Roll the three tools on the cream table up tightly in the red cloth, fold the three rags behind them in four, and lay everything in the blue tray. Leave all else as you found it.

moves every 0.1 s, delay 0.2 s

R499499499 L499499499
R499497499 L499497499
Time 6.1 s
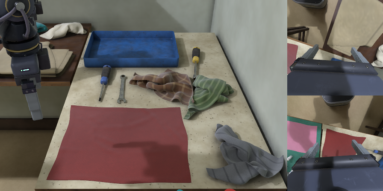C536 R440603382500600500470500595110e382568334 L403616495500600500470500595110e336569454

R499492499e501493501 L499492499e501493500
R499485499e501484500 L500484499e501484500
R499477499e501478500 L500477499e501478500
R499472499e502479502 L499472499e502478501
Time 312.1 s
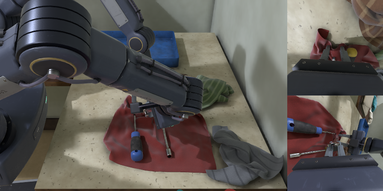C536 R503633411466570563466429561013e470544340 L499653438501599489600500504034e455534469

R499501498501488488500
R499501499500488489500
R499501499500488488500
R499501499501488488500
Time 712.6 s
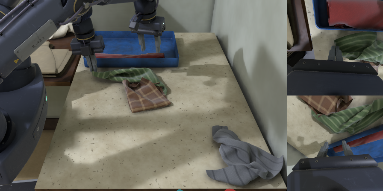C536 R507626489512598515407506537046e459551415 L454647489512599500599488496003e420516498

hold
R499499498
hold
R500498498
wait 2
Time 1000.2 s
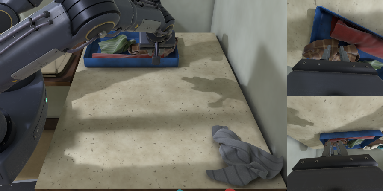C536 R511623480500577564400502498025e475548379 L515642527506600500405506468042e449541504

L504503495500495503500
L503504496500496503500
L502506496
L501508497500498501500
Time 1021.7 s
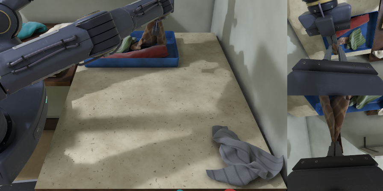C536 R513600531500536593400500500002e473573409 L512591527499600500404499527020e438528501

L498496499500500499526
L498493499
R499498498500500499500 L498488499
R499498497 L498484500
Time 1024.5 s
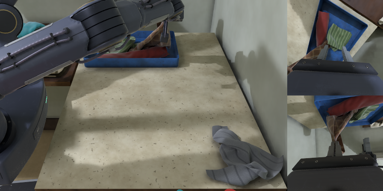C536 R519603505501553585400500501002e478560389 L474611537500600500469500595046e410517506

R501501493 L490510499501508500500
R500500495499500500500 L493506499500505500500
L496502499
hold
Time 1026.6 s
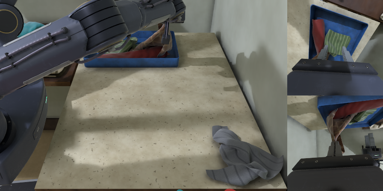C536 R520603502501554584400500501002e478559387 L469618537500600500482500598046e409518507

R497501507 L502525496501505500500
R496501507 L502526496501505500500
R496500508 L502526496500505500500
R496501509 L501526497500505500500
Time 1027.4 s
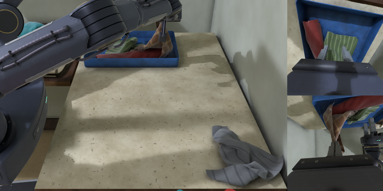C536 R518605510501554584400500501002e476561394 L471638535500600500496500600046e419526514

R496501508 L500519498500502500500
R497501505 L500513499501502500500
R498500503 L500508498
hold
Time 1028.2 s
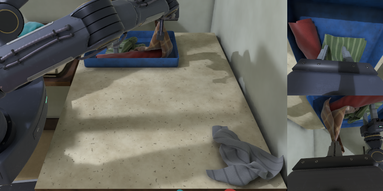C536 R516606514501554584400500501002e475563399 L472649534500600500501500600046e424530516

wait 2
L500500499
L500501499
hold
L499500499
L499500499
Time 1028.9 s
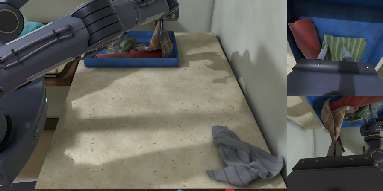C536 R516606514501554584400500501002e475563399 L472650534500600500501500600046e425531516

hold
L499500499
hold
hold
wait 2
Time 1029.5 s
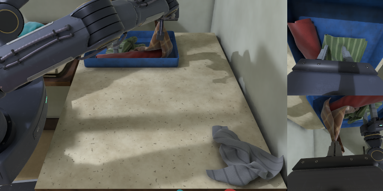C536 R516606514501554584400500501002e475563399 L472650534500600500501500600046e425531516

L499499500
L499500501
L499500503
L499501505
L498501506
L498501506
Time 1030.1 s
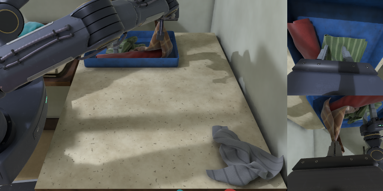C536 R516606514501554584400500501002e475563399 L472651536500600500501500600046e425531517

L498500507
L498500507
L498500507
L498500505
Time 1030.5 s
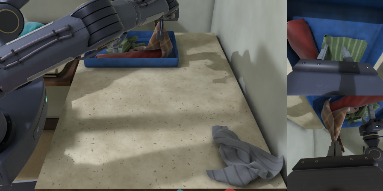C536 R516606514501554584400500501002e475563399 L471651539500600500501500600046e425532518

L499500503
L499500501
hold
L499500500
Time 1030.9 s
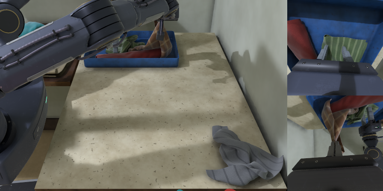C536 R516606514501554584400500501002e475563399 L471651541500600500501500600046e424533519

hold
hold
hold
L499499499
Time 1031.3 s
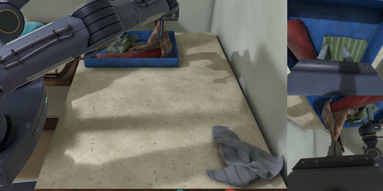C536 R516606514501554584400500501002e475563399 L471651541500600500501500600046e424533519

L499497499
L499493499
L500489499
L500486497
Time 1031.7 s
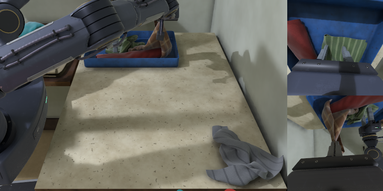C536 R516606515501554584400500501002e475563399 L471650541500600500501500600046e424532519

L500485495
L500485492
L500485490
L500487489499500500500
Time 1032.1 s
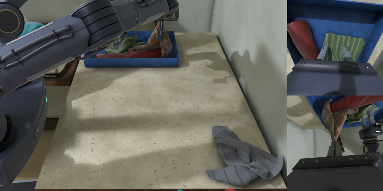C536 R516606514501554584400500501002e475563399 L471645539500600501501499600046e421529516

L501488489
L501492491
L500495494
L499497497
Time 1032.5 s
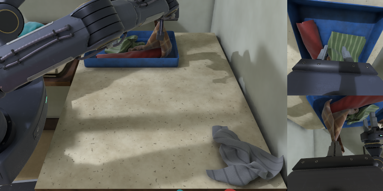C536 R516606514501554584400500501002e475563399 L472640535500600500501500600046e420526514

hold
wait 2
L500500498
L501502497
L503505496
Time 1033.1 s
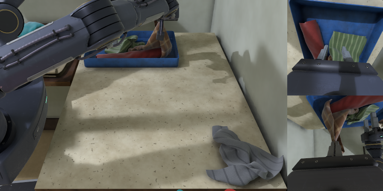C536 R516606514501554584400500501002e475563399 L471640535500600500501500600046e420526514

L504507495
L504508495501500499500
L504510494
L503511495
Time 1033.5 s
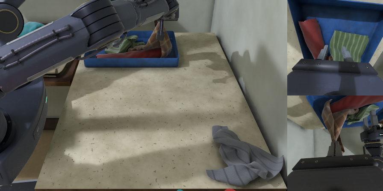C536 R516606514501554584400500501002e475563399 L473642534500600500501500600046e422527514

L502512497
L500511499
L499509499
L499506499
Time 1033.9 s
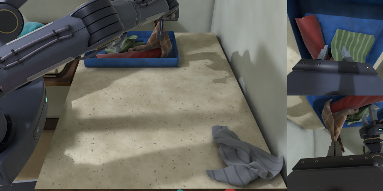C536 R516606514501554584400500501002e475563399 L474648532500600500501500600046e425530515

L499503499
L499501499
hold
hold
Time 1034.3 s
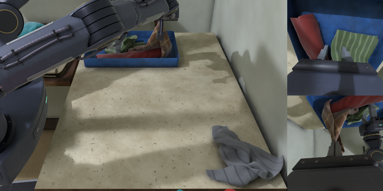C536 R516606514501554584400500501002e475563399 L474650532500600500501500600046e426531516

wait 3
L500500499
L500502499
L499502499
L499502500
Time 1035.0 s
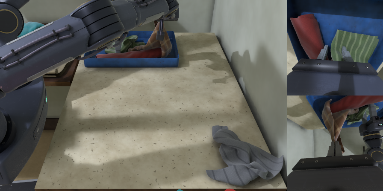C536 R516606514501554584400500501002e475563399 L474651532501600500501500600046e427531516

L499502500
L499502499
hold
hold
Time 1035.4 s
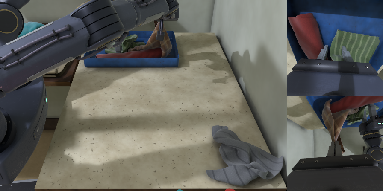C536 R516606514501554584400500501002e475563399 L474652532501600500501500600046e427532516

L499501499
hold
hold
L499501499499500500493
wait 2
L499501499500500500504
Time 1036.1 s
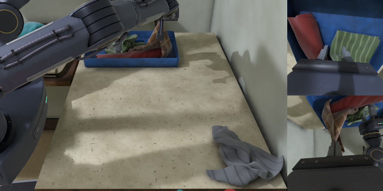C536 R516606514501554584400500501002e475563399 L474652532501600500501500600046e427532516

L499501498500500500504
L499502498500500500504
hold
L499501498499500500504
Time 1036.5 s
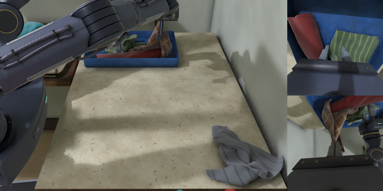C536 R516606514501554584400500501002e475563399 L474652532501600501501499600040e427532516

L499501498499500500504
L499501498499500500497
L499502498
hold
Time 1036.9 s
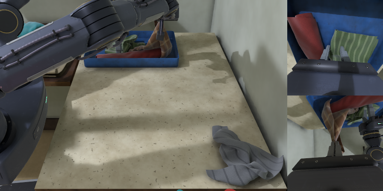C536 R516606514501554584400500501002e475563399 L474652532501600501501499600033e427532516

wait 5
L498501498
hold
L499502498
hold
hold
hold
hold
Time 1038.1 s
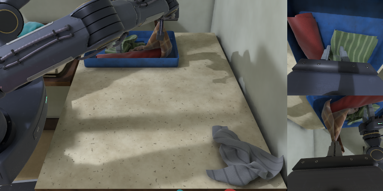C536 R516606514501554584400500501002e475563399 L474652532501600500501499600030e427532516

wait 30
L498501498500500500493
L498502498
hold
L499502498499500501504
L499502498499500500504
L499501498499500500504
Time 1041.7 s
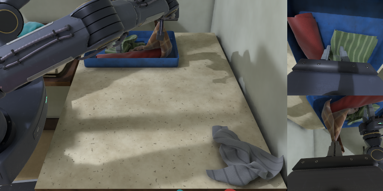C536 R516606514501554584400500501002e475563399 L474652532501600501501499600024e427532516

hold
L499502498
L498502498500500500504
hold
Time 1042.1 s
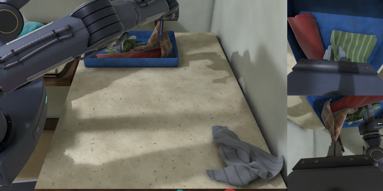C536 R516606514501554584400500501002e475563399 L474652532501600500501500600018e427532516

L499502498500500500504
hold
L499502499500500500504
hold
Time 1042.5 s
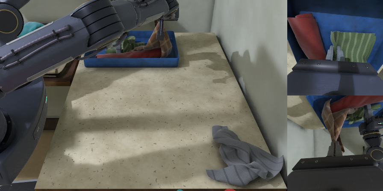C536 R516606514501554584400500501002e475563399 L474652532501600501501499600011e427532516

hold
hold
L499501499
hold
L499502499
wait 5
R499498499 L499499499
R499497499501500501500 L498495500502500500500
R498494498 L498489502505500500504
R498492496 L499482503507500500504
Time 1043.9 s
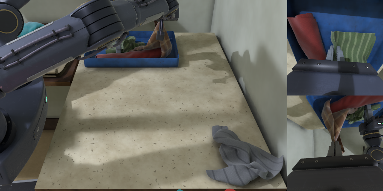C536 R516606515501554584400500501002e475563399 L474651532501600501501499600009e427531516

R498489495 L499477503509500501500
R499488495 L498474503510500501500
R499485494499500500500 L498472502512500500504
R498483494498500500500 L498471501513500500500
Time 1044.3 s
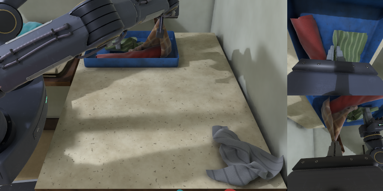C536 R516602513500554584400500501002e475561397 L474643534500599513501487599008e425525509

R499480493498500500500 L498471500514500500500
R499480493498500500500 L497471500514500500500
R499479490497500500500 L496472498514500500500
R498479488497500500500 L496472495513500500500
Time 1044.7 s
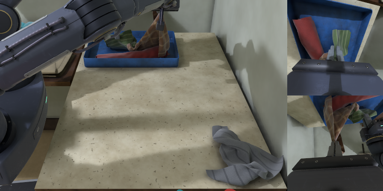C536 R516595511500556583400499501002e474556396 L473631535500595532501468595007e421518501

R498479482497500500500 L495474490513500500500
R497481478496500500500 L494475486513500500500
R497480474496500500500 L492476482513500501500
R496482472496500500500 L491477480512499501500
